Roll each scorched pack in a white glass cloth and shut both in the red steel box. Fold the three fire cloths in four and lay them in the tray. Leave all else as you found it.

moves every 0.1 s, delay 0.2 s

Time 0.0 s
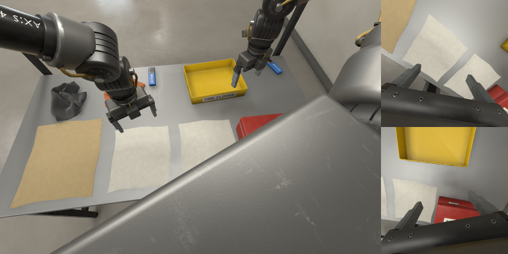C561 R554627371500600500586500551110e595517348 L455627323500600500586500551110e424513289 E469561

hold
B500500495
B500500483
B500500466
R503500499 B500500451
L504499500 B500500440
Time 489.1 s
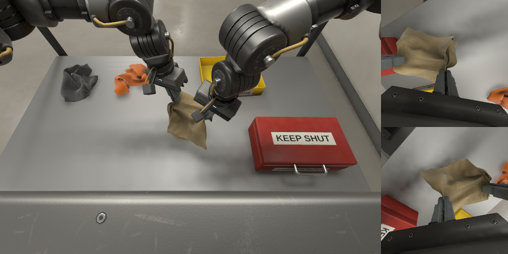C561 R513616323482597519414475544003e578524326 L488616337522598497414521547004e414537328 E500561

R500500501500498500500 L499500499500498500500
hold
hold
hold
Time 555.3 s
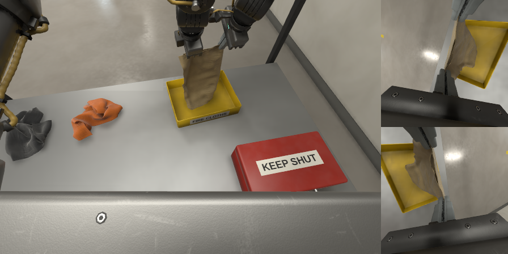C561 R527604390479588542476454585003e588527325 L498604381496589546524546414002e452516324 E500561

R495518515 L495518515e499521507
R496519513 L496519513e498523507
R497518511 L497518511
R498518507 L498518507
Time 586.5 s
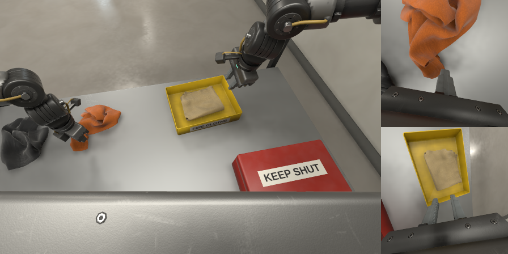C561 R535618358483595527474469592029e600530322 L394656320494600503590507457000e356554290 E500561

hold
hold
L500500500500502500500
L500500499500505500510
L500500499499511500506
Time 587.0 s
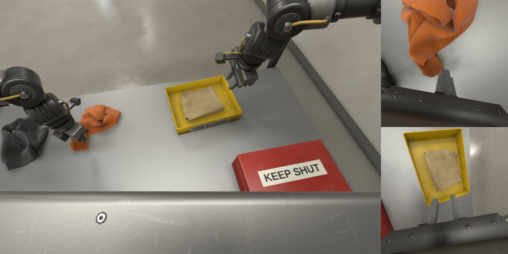C561 R535618358483595527474469592029e600530321 L394655320494600503590507457000e356553289 E500561

L499500499499515500508
L499500499499518500500
L499500499499519500500
L499500499499520500500
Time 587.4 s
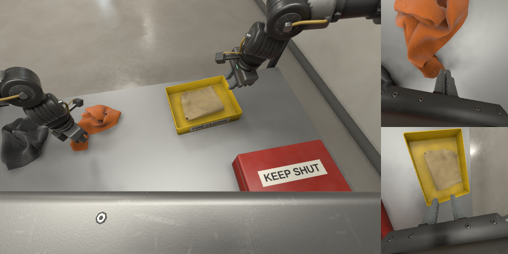C561 R535618358483595527474469592029e600530322 L394655319494600503580506440003e355553289 E500561

L499499499499520500504
L499499499498520500500
L500500499498520501500
L500500499499519501500e501497502
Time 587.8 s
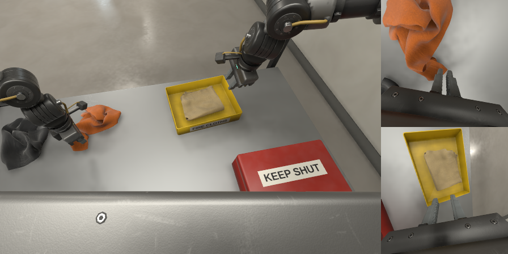C561 R535618358483595527474469592029e600530322 L394655319495600503561505421010e355553288 E500561

L499500498499519500504
L499500499499520500500
L499500499499520500503
L499500499499519500500
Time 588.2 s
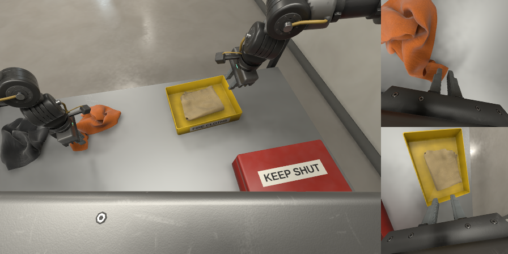C561 R535618358483595527474469592029e600530321 L393655318495600502538504407014e355552288 E500561

L499500499499519500500
L499500499499520500500
L499499499499520500504
L499499499498520500500e500496501
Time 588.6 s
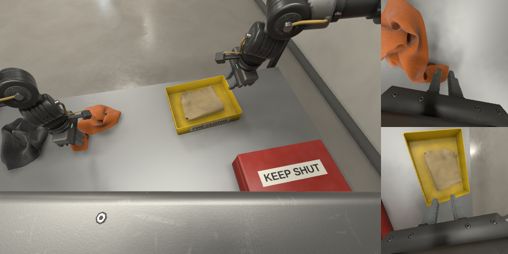C561 R535618358483595527474469592029e600530322 L393655318496600502515503401017e354552288 E500561

L499500500498519501503
L499500500499519501500
L499500499499519500500
L499500499499520500500
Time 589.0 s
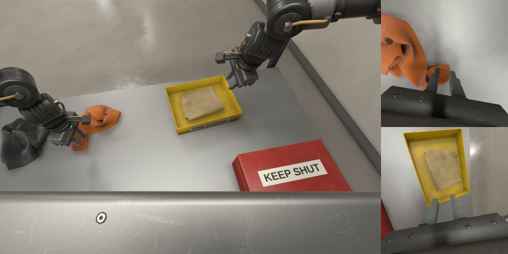C561 R535618358483595527474469592029e600530322 L393655318495600501485501401024e355552288 E500561

L499500499499520500504
L499500499499520500500
L499500499499519500503
L499500500499519500500
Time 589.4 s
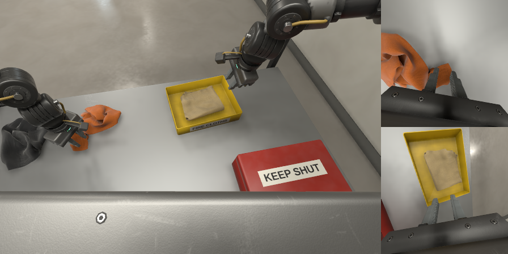C561 R535618358483595527474469592029e600530322 L392655318496600501462499408028e355551288 E500561

L498500500499519500500
L498500500498520500500
L499500499498520501500
L499501499499519501500
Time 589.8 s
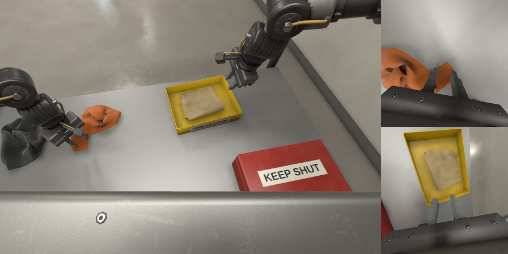C561 R535618358483595527474469592029e600530322 L391655318496600500436498423031e354551287 E500561

L499503500499519500500
L499506500499519500500
L499507500499520500500
L499509500499520500500
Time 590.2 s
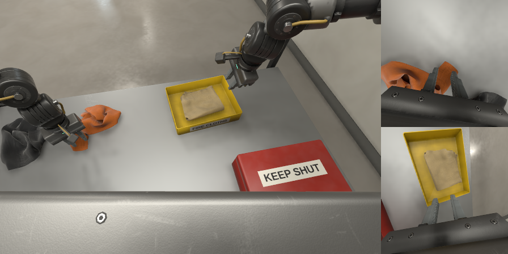C561 R535618358483595527474469592029e600530322 L391656318496600499420496440031e354551288 E500561

L499509500499519500500e500509499
L499509500499519500500
L498509499499518500500
L499507500499514500500
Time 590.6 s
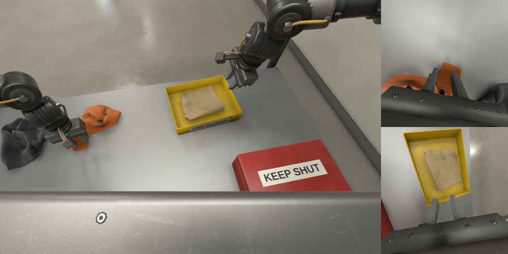C561 R535618358483595527474469592029e600530321 L391660317495600499406495467031e355555288 E500561

L499505500499509500500
L500502500500504500500
hold
hold
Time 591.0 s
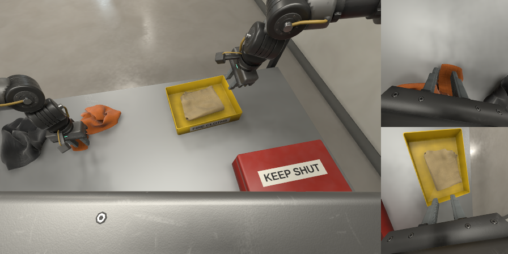C561 R535618358483595527474469592029e600530321 L390662318495600499402495481031e355556289 E500561

hold
L500501500
L500504500
L499507500500500499500
L499509500
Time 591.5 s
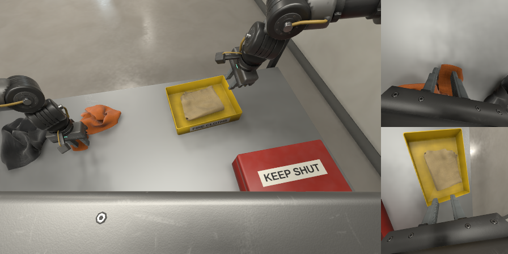C561 R535618358483595527474469592029e600530322 L390663317495600499402495480031e355556289 E500561

L499510500
L500509500
L500507500
L500505500
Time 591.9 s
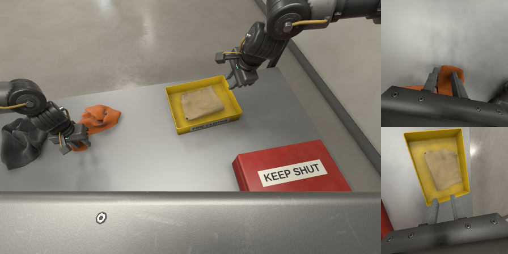C561 R535618358483595527474469592029e600530322 L390666318496600499402496480031e356558289 E500561

L500503500
L500502500
hold
hold
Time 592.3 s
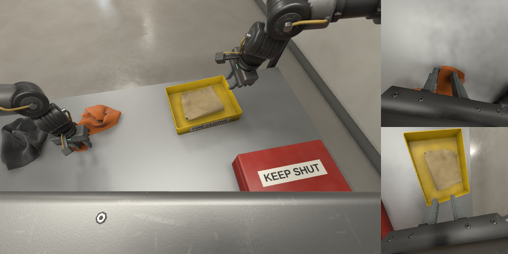C561 R535618358483595527474469592029e600530322 L390668318496600499402496480031e356559289 E500561

L499501500500500500497
L499501499500500500494
L498501499
L498501499500500500496
L497501500
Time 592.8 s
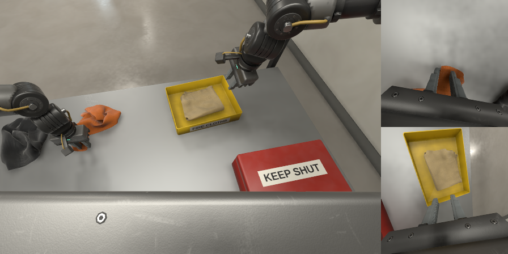C561 R535618358483595527474469592029e600530322 L390668318496600499402496481025e356559289 E500561

L498501500500500499496
L498501499
L498501499500500500496
L497501499
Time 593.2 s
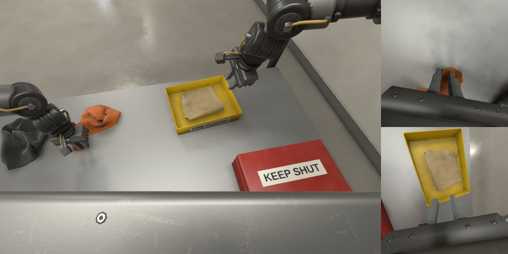C561 R535618358483595527474469592029e600530322 L389668317496600499402496481017e355559288 E500561

L497501499500500500493
L496501499500500500493
L496502499
L497501499
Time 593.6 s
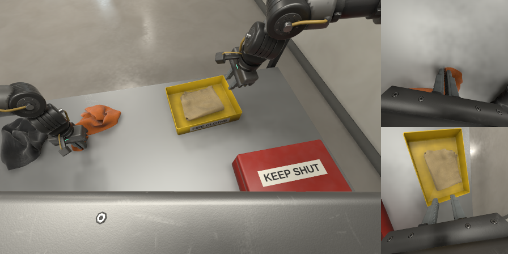C561 R535618358483595527474469592029e600530322 L388668317496600499402496481003e355559287 E500561

hold
hold
hold
hold
hold
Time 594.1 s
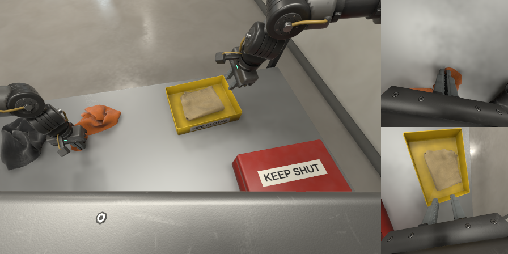C561 R535618358483595527474469592029e600530322 L387668317496600499402496481003e354559287 E500561

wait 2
L500500500
L501498500
L501496500500500499495
L502493500
L503490500501501500500
L504486500502502500500
L504482500504503500500
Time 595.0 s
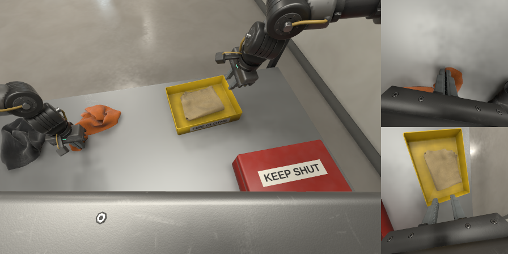C561 R535618358483595527474469592029e601530322 L388665317497600500402497481002e354557286 E500561

L504477501505504499500
L504474501504505499500
L504471502504505499500e494485490
L506469503505506499500e494485489
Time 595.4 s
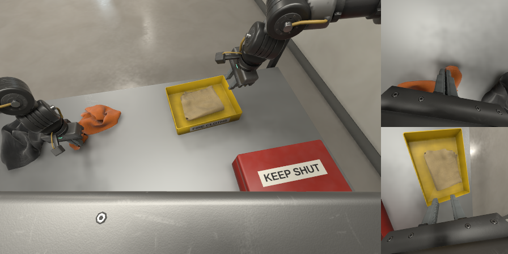C561 R535618358483595527474469592029e600530321 L389658317497600505401498485002e352555283 E500561

L507466505506509500500e495485489
L508464508506512500500e495485492
L509460512507513501500
L510457515507513501500
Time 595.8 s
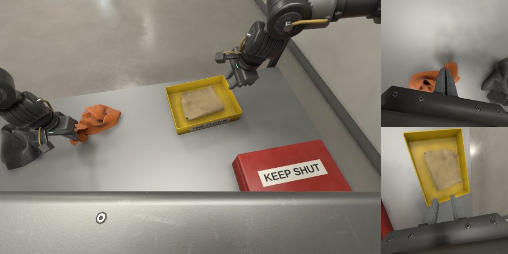C561 R535618358483595527474469592029e600530322 L392644319499599513400499498002e349548278 E500561

L511455517507514501500
L512455517507514500500
L513455515507514501500
L514456513507513501500
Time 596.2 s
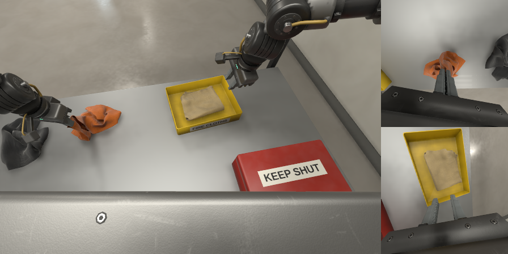C561 R535618358483595527474469592029e600530322 L396627325501597523401498516002e348541276 E500561

L515458512508513502500
L516459511509514503500e505479502
L518458511510514504500e505477503
L519459510510514504500e507473503
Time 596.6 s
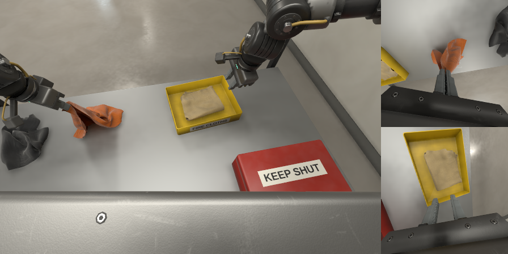C561 R535618358483595527474469592029e600530322 L402610330504594533406492533002e349535276 E500561

L520460510510514504500e507473502
L520461510510513504500e508473502
L520463511509513504500e510473503
L520464511508512504500e511474504
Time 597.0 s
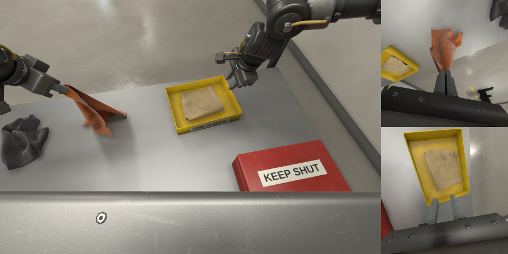C561 R535618358483595527474469592029e600530322 L409594334506589545414482548002e352524277 E500561

L521466511507511505500e513475507
L521468510507510505500e516472507
L522469511507509505500e518469506
L522469511506509505500e518470506
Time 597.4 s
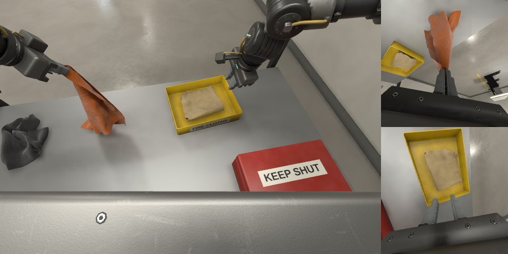C561 R535618358483595527474469592029e600530322 L416582338508585552423472557002e355516278 E500561

L522472511506509505500
L520475510506508505500
L515481508505506504500
L510487506503504503500
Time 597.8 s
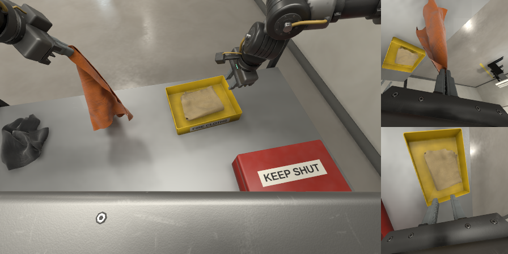C561 R535618358483595527474469592029e600530322 L426569343509581558434461564002e364504282 E500561

L505494503
L502498501501501500500
hold
hold
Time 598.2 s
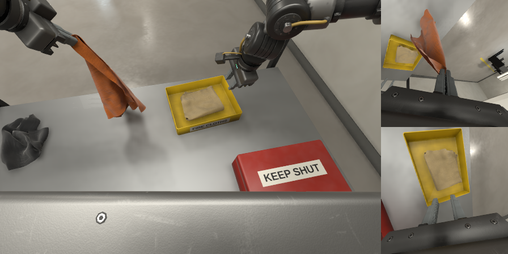C561 R535618358483595527474469592029e600530322 L429566344509579560437458565002e366501283 E500561

hold
hold
hold
hold
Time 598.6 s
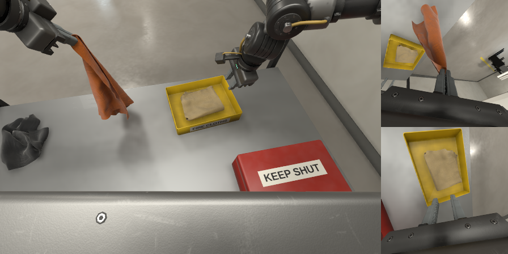C561 R535618358483595527474469592029e600530322 L429566344509579561437457565002e366501283 E500561

hold
hold
hold
hold
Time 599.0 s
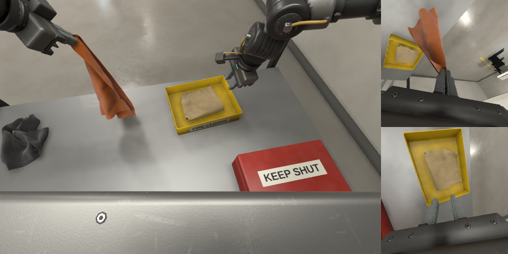C561 R535618358483595527474469592029e600530322 L429566344509579561437458565002e366501283 E500561

hold
hold
hold
hold
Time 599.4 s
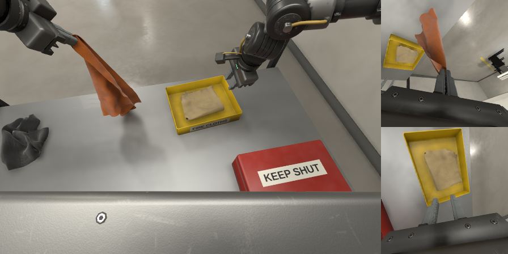C561 R535618358483595527474469592029e600530322 L429566344509579561437458565002e366501283 E500561

hold
hold
hold
hold
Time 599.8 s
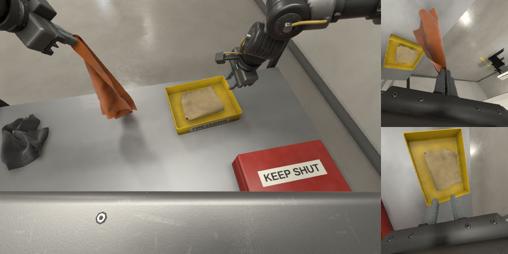C561 R535618358483595527474469592029e600530322 L429566344509579561437458565002e366501283 E500561

hold
hold
hold
hold
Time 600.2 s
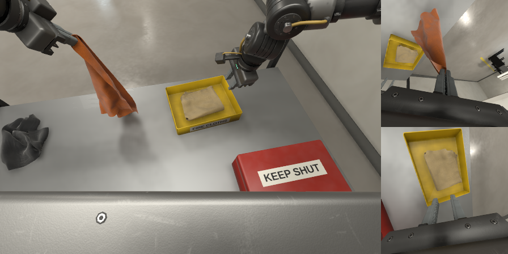C561 R535618358483595527474469592029e600530322 L429566344509579561437458565002e366501283 E500561

hold
hold
hold
hold
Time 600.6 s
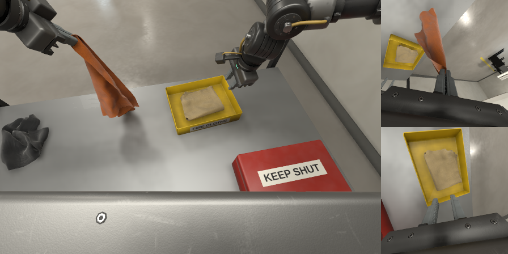C561 R535618358483595527474469592029e600530322 L429566344509579561437458565002e366501283 E500561

hold
hold
hold
hold
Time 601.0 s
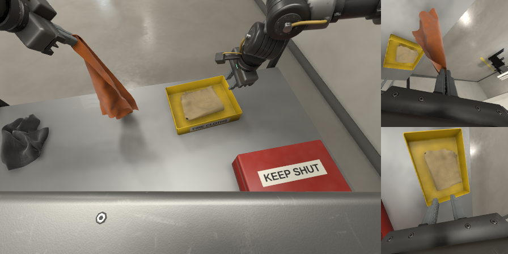C561 R535618358483595527474469592029e600530322 L429566344509579561437458565002e366501283 E500561

hold
hold
hold
hold
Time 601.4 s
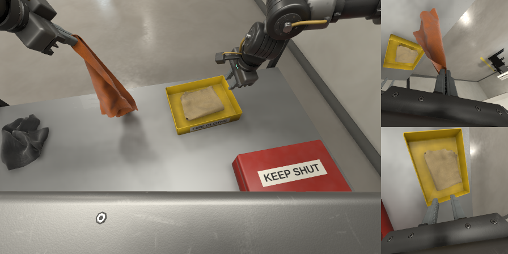C561 R535618358483595527474469592029e600530322 L429566344509579561437458565002e366501283 E500561

hold
hold
hold
hold
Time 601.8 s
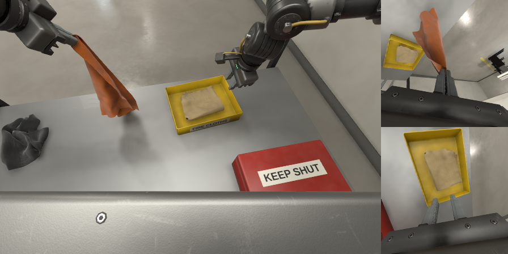C561 R535618358483595527474469592029e600530322 L429566344509579561437458565002e366501283 E500561

L501500501
R499500500 L501500502 B499500502
R498500501500499500500 L502500504 B497500504
R496500501 L502499506500501500500 B495500507
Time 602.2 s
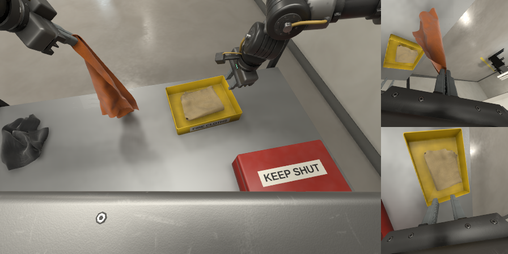C561 R535618358483595527474469592029e600530322 L429566345509579561437458565002e366501283 E500561

R495499500500499500500 L503499507 B494500508
R495499500 L505499509500502500500 B492500510
R496499501500499500500 L507500513 B491500511
R496500501 L509499515500502500500 B490500513
